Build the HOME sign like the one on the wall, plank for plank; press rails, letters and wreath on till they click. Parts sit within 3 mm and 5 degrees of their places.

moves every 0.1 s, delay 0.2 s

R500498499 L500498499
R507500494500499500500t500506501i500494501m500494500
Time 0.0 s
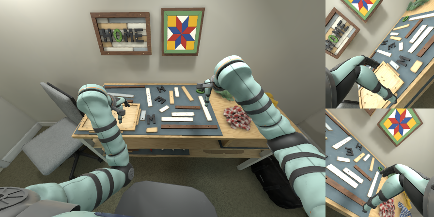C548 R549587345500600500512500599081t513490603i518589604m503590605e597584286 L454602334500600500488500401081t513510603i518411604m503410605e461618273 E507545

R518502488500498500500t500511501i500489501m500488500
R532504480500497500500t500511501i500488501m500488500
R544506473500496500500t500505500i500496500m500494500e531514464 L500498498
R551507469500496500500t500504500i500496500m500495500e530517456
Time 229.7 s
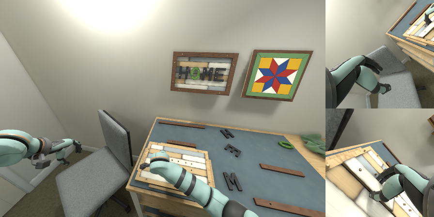C533 R500647338500600506519495598032t513515604i518559606m503559606e559619275 L409605319500600500483500402042t513488605i518434605m503434606e370534235 E500527

Rt500494500i500506499m500506499
R501496499t500494500
R501488499499500500500i500504500m500503500
R501480499498500500500t500500501
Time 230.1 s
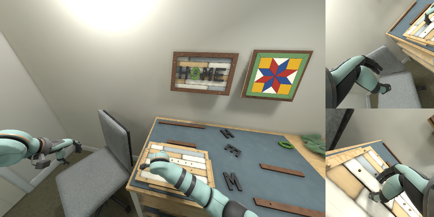C533 R500647338500600506518495598037t513513604i518563605m503563606e559619275 L409604319500600500483500402042t513488605i518434605m503434606e370534236 E500527

R500478500497500500500t500503500e493495505
R500481500496500500500i500499500
R501488499
hold
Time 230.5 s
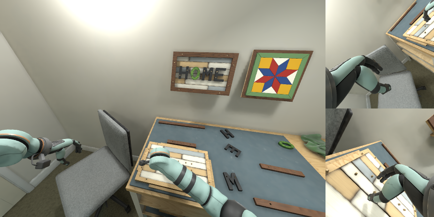C533 R499641338500600502518498598044t513510605i518567605m503566605e557618276 L409604319500600500483500402042t513488605i518434605m503434606e370534236 E500527

hold
hold
R510499510t500501500i500499500m500499500
R520499522t500505500i500497500m500498500e519487517
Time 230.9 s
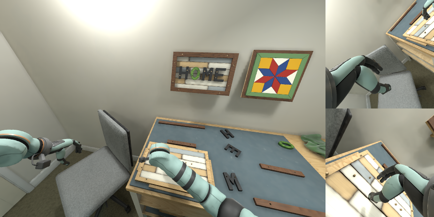C533 R499638338500600500518500598041t513512604i518566605m503566605e555618276 L409605319500600500483500402042t513488605i518434605m503434606e370534236 E500527

R530498532500500500500t500502500i500498500e528480523
R538498541t500503500i500498500m500498500e525481519
R542498545500501500500t500508499i500495499m500496499e521481517
R541499544t499500500i500499500m500499500
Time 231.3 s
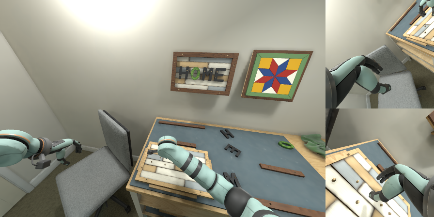C533 R510638349501600500519500598037t513515604i518564605m503564605e563613282 L409605319500600500483500402042t513488605i518434605m503434606e370534236 E500527

R538503541i500501500
R535508537m500502500
R526511527
R517511517t500499500
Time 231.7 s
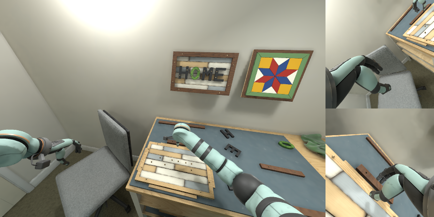C533 R526639369501600499519501598034t513516604i518563605m503563605e571604289 L409604319500600500483500402042t513488605i518434605m503434606e370534235 E500527

R509507507
R503501501
hold
hold
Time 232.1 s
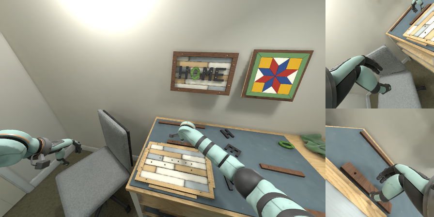C533 R533644376501600500519500598036t512515604i518563605m503564605e572600291 L409604318500600500483500402042t513488605i518434605m503434606e370534235 E500527

hold
R500502501
R500505503500501501500
R500507502
R500508500
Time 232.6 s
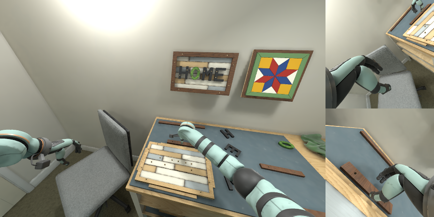C533 R533645376500600500519500598036t512515604i518563605m503564605e571600291 L409604319500600500483500402042t513488605i518434605m503434606e370534235 E500527

R501507499
R501505500
R502503501
R502500503
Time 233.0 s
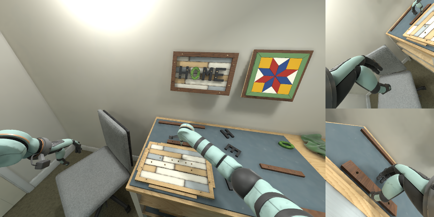C533 R532649377500600500520500598036t512515604i518563605m503564605e570601291 L409604319500600500483500402042t513488605i518434605m503434606e370534235 E500527

R502499506
R503498509
R502496506t501502500
R501493500
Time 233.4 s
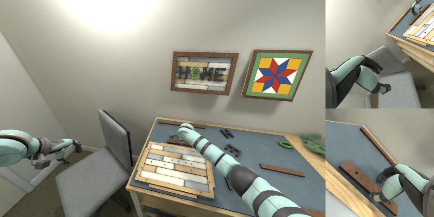C533 R533649380500600500520500598037t512514604i518563605m503564605e568599293 L409604319500600500483500402042t513488605i518434605m503434606e370534235 E500527

R500486494
R500483489
R500488491t500499500
hold
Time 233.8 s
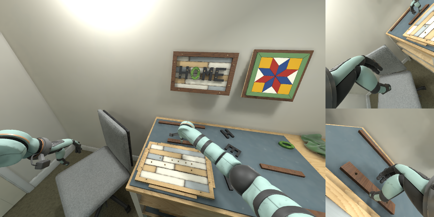C533 R533645379500600500520500598036t513515604i518563605m503564605e568598293 L409604318500600500483500402042t513488605i518434605m503434606e370534235 E500527

hold
hold
hold
R501501500500499500500
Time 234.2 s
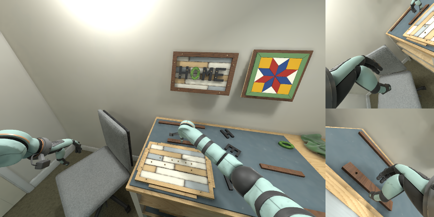C533 R533644378500600500520500598037t513515604i518563605m503564605e570599292 L409604319500600500483500402042t513488605i518434605m503434606e370534235 E500527

R502504501500498500500
R501505501
R501506500501499500500
R501507500
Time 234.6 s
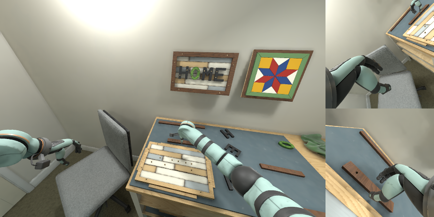C533 R533645379500600500518500598037t513515604i518563605m503564605e570599293 L409604319500600500483500402042t513488605i518434605m503434606e370534235 E500527

R501508499
R501506499
R501503499
hold
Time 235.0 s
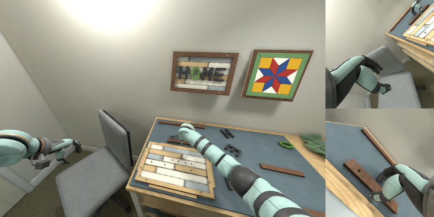C533 R533649379500600500518500598037t513515604i518563605m503564605e569600292 L409604319500600500483500402042t513488605i518434605m503434606e370534235 E500527

hold
hold
R501500498t500505500i500496500m500495500
hold
R501499499i500496500
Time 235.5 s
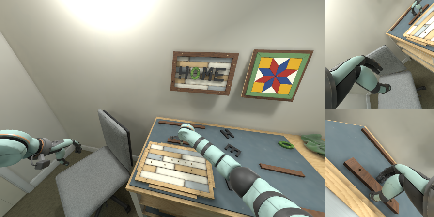C533 R533650379500600500518500598037t513515604i518563605m503564605e569600292 L409604319500600500483500402042t513488605i518434605m503434606e370534235 E500527

Rt500504500i500496500m500495500
Rt500503500i500496500m500495500
Rt500503500i500496500
Rt500499500i500496500m501500500
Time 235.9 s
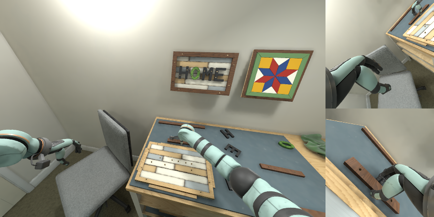C533 R533650379500600500518500598026t513520604i518558605m503558605e568600292 L409604319500600500483500402042t513488605i518434605m503434606e370534235 E500527

Rt499500500i500499500m500499500
Rt500506499i500498499m500498499
Rt501512498i500495499m500496499
Rt501515496i500493498m500495498
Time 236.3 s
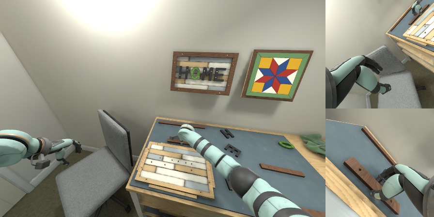C533 R533650379500600500518500598025t513519605i518556605m503556605e568600292 L409604319500600500483500402042t513488605i518434605m503434606e370534235 E500527

hold
Ri499491497m500494498
Rt501513497
Rt502513497
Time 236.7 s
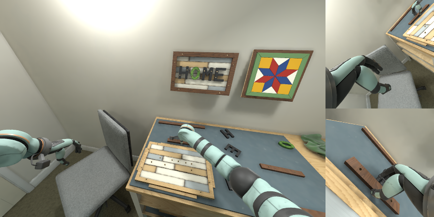C533 R533650379500600500518500598021t513522604i518556605m503556605e568600292 L409604319500600500483500402042t513488605i518434605m503434606e370534235 E500527

Ri500493499
hold
Rt500514497
Ri500493498
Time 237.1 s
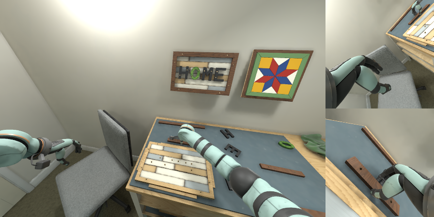C533 R533650379500600500518500598021t514522604i517556605m503555605e568600292 L409604319500600500483500402042t513488605i518434605m503434606e370534235 E500527

Rt499513497
hold
hold
hold
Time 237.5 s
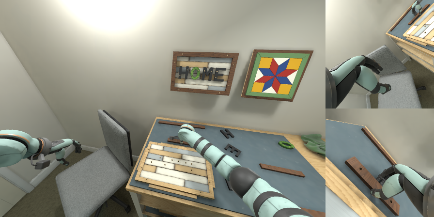C533 R533650379500600500518500598021t513522605i518556605m503555605e568600292 L409604319500600500483500402042t513488605i518434605m503434606e370534235 E500527

hold
R501488499e503494503
R501479499
R501477499
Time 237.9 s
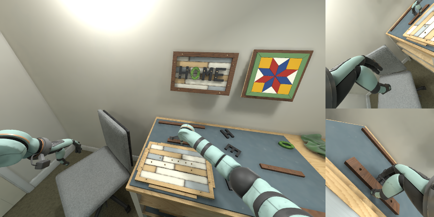C533 R533650379500600500518500598021t513522605i518555605m503555605e568600292 L409604319500600500483500402042t513488605i518434605m503434606e370534235 E500527

R500480498
R501488499
hold
R501498499
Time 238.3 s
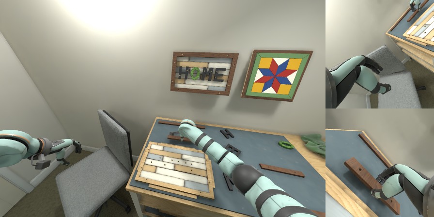C533 R533642379500600501518499598021t513522605i518555605m503555605e571598293 L409605319500600500483500402042t513488605i518434605m503434606e370534235 E500527

hold
R499498498500499500500
R492498493500492500500
R482498488500483500500
R471497483499474500500
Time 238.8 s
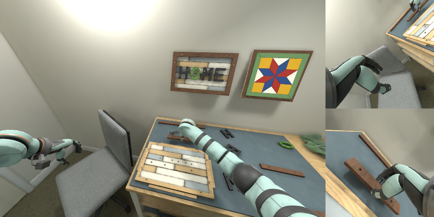C533 R532641378500600500515500599021t513522605i518555605m503555605e571598293 L409605319500600500483500402042t513488605i518434605m503434606e370534235 E500527

R462495478499467500500
R458495476500463501500
R456496475499462501500
R456496474499462501500
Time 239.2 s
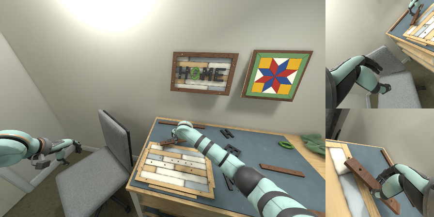C533 R517640370501600500473500596021t513522605i518555605m503555605e572599292 L409605319500600500483500402042t513488605i518434605m503434606e370534235 E500527

R456495475499461501500
R456495475499461501500
R455495475499462501500
R456497475499466501500
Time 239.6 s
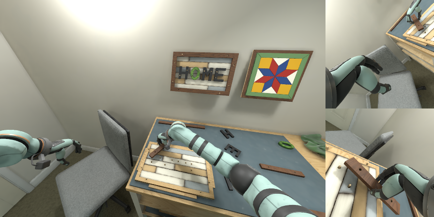C533 R498639360501600499424501565021t513522605i518555605m503555605e569598293 L409605319500600500483500402042t513488605i518434605m503434606e370534235 E500527

R460500476499472501500
R469503481500483501500
R480504487500493500500
R491501493500498500500
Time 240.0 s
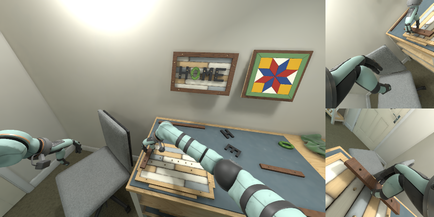C533 R479640349501600499403501523021t513522605i518555605m503555605e555595296 L409605319500600500483500402042t513488605i518434605m503434606e371534235 E500527

hold
hold
hold
R501502499500500501500
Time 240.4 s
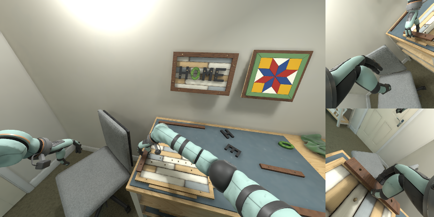C533 R475641347501600499402501520021t513522605i518555605m503555605e551595295 L409605319500600500483500402042t513488605i518434605m503434606e370534235 E500527

R501506499500500502500
R501505499
R501504499
R501503499
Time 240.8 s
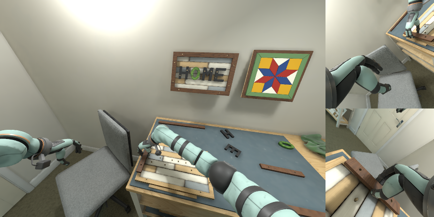C533 R475643347499600499402500520021t513522605i518555605m503555605e551596294 L409605319500600500483500402042t513488605i518434605m503434606e370534235 E500527

R501502499
R501502498
R501502498
hold
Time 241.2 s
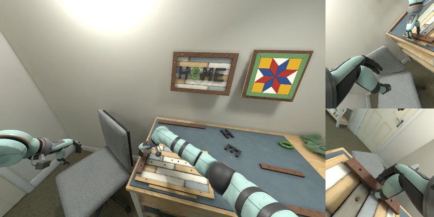C533 R475645347499600499402499520021t513522605i518555605m503555605e550596294 L409605319500600500483500402042t513488605i518434605m503434606e370534235 E500527

hold
hold
R501500499t501518495i500489497
R501502499t504534485i499479491m501489495
R501501499t506545474i499470485m501484493
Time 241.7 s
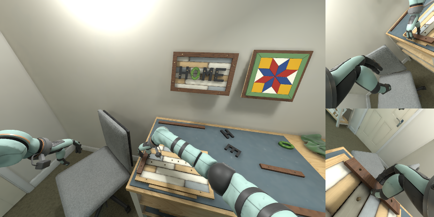C533 R475646347499600499402499520021t513522605i518555605m503555605e550597294 L409605319500600500483500402042t513488605i518434605m503434606e370534235 E500527

R501501499
R501503499t506543474
R501505499
R501507499
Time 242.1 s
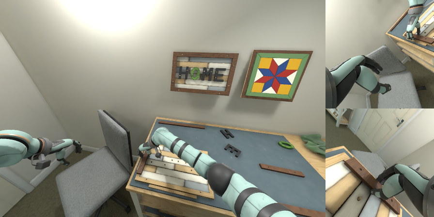C533 R475647348499600499402499520019t512523604i517555605m503555605e549597294 L409605319500600500483500402042t513488605i518434605m503434606e370534236 E500527

R501509499
R501510499
R501511499
hold
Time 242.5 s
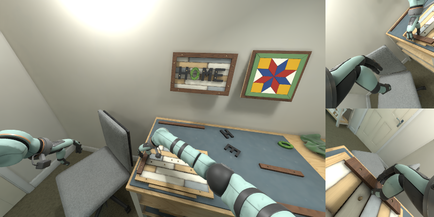C533 R475648348499600499402499520019t512523604i517555605m503555605e548597294 L409605319500600501483500402042t513488605i518434605m503434606e370535237 E500527

hold
R501506499
R502501499
R501498499
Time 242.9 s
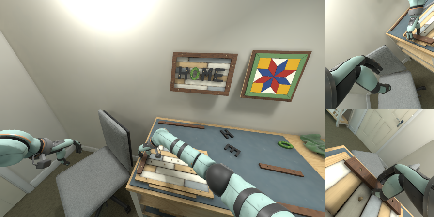C533 R475648348499600499402499520019t512522604i517554605m503554604e548597294 L409605319500600500483500402042t513488605i518434605m503434606e370535237 E500527

R501496499
R501496499
R501495499
hold
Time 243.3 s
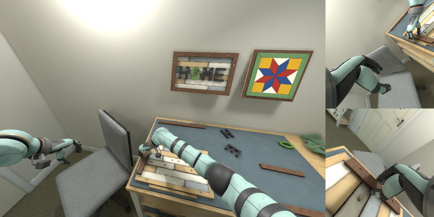C533 R475647347499600498402499520019t512522604i517554605m503554605e549597293 L409605319500600500483500402042t513488605i518434605m503434606e370534235 E500527

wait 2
R501498499t503525491i500485495m500492497
R501499499t500499500i500499500m500499500
Ri500501500m500501500
Rt500499500i500501500m500502500
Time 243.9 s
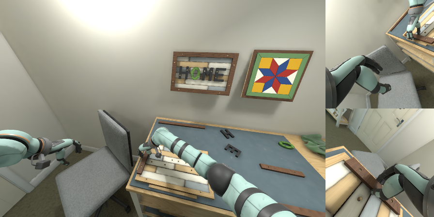C533 R475647347499600499402499520020t512522604i517554605m503555605e550597293 L409604319500600500483500402042t513488605i518434605m503434606e370534235 E500527

Rt500499500i500502500m500502500
R501496498t500499500i500502500m500503500
R501489498t500494499i500508500m500506500
R501482499t500496500i500506500
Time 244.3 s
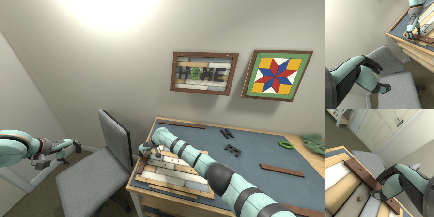C533 R475647347499600499402499520025t512519605i517557605m503557605e549597293 L409605319500600500483500402042t513488605i518434605m503434606e370534235 E500527

R501480499501500500500t500498500i501503500m500503500
R502482499
R501488499
hold
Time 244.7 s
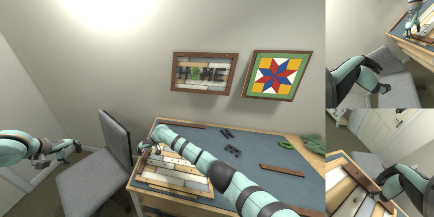C533 R475641347499600499402499520035t512515604i517563605m503562605e551596295 L409605319500600500483500402042t513488605i518434605m503434606e370534235 E500527

Rt500501500
hold
R504498498t500498500i500503500m501503500
R515498497500503500500t500492500i500508500m501508500
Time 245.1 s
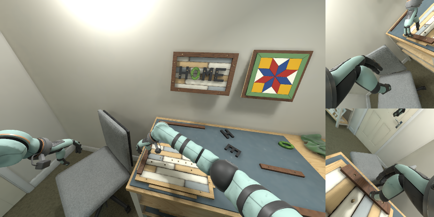C533 R475638347499600500402499520034t512516604i518562605m503562605e552595295 L409605319500600500483500402042t513488605i518434605m503434606e370534235 E500527

R529499497500507499500i500508500
R544499495500511500500
R555498494500514500500
R560499494500515500500
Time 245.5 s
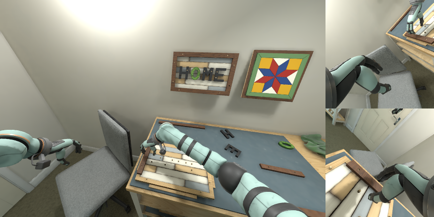C533 R484638347500600500404500527047t512510605i518569605m504569605e559597294 L409605319500600500483500402042t513488605i518434605m503434606e371534235 E500527

R562499494500516500500
R562499494500516500500
R562499494499516500500
R562498494499516500500
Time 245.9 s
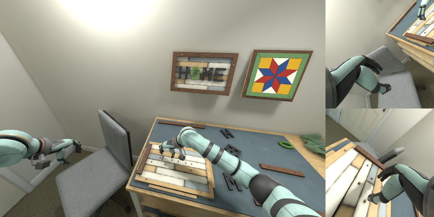C533 R510638344499600501413499549049t512508604i518570605m504570605e583602287 L409605319500600500483500402042t513488605i518434605m503434606e370534235 E500527

R562498494500515499500
R562499494500515499500
R562499494499516500500
R562499495499516500500
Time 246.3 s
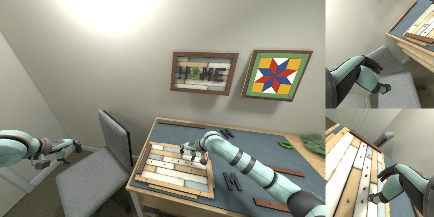C533 R538638342500600501427499569049t512508604i518570605m504570605e603601275 L409605319500600500483500402042t513488605i518434605m503434606e370534235 E500527

R562499494500516499500
R561499494500516499500
R561499494500515500500
R561499494500516500500
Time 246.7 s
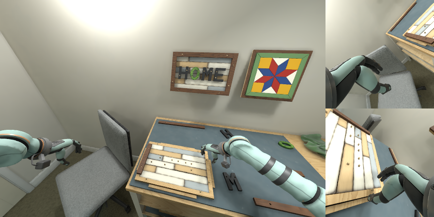C533 R565638340500600500446500584049t512508604i518570605m504570605e618596262 L409605319500600500483500402042t513488605i518434605m503434606e370534236 E500527

R560498494500516499500e515488476
R561498494500516499500
R561499494500516500500
R560499494500515499500
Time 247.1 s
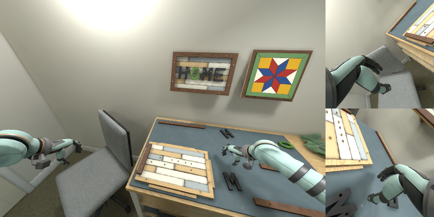C533 R592637338500600500469500595049t512508604i518570605m504570605e627589249 L409604319500600500483500402042t513488605i518434605m503434606e370534236 E500527

R560499494500515499500
R561499494500516499500
R561498494500516499500
R560498494500516499500
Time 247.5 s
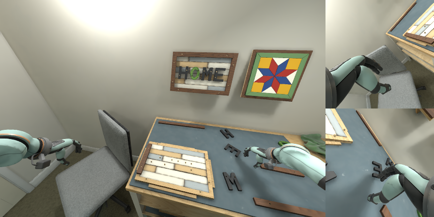C533 R620638335500600500492500600049t512508604i518570605m504570605e631583241 L409604319500600500483500402042t513488605i518434605m503434606e370534236 E500527

R559500494500516499500
R555504494500513499500
R549508495500510499500
R536511496500506499500
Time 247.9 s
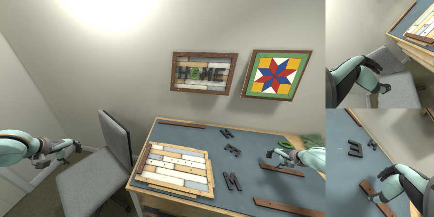C533 R647638333500600500516500599049t512508604i518570605m504570605e633580239 L409604319500600500483500402042t513488605i518434605m503434606e370534236 E500527

R522512497500503500500
R510507499
R502502500500500499500
hold
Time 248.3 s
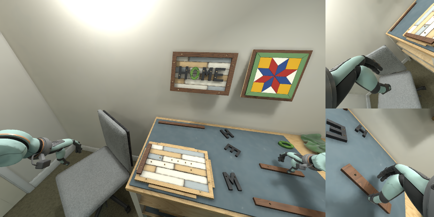C533 R661643332499600500524500597049t512508604i518570605m504570605e631583242 L409604319499600500483500402042t513488605i518434605m503434606e370534236 E500527

hold
R499498499
hold
R499498499
R498498499
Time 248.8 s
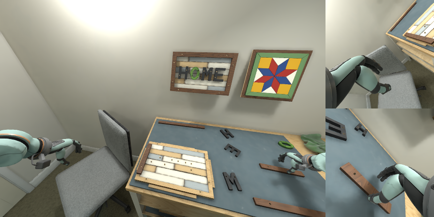C533 R661643332500600500524500597049t512508604i518570605m504570605e631584243 L409604319499600500483500402042t513488605i518434605m503434606e370534236 E500527

hold
hold
hold
R499504498t500507500i500495500m500495500
R499510498
